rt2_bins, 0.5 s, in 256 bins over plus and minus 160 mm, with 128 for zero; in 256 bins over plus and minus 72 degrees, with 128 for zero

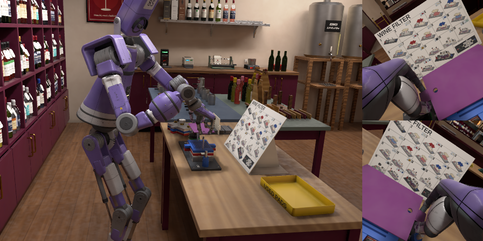R 474 -94 164, -4 7 -100, 91 41 0, 11, tips 15 28 124, 15 66 125, 7 44 68, -10 41 61. L 399 76 164, 3 -8 -100, -91 -40 0, 12, tips 15 -27 124, 15 -65 125, 6 -44 69, -10 -41 60. Base. Camera 758 -1631 618, -24 94 -25, 96 26 4

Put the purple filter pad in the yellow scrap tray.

0 128 128 128 128 128 128 255 128 128 128 128 128 128 128 128 128 128 128 128 128 128 128 128 128 128 255 128 128 128 128 128 128 128 128 128 128 128 128 132 120 129
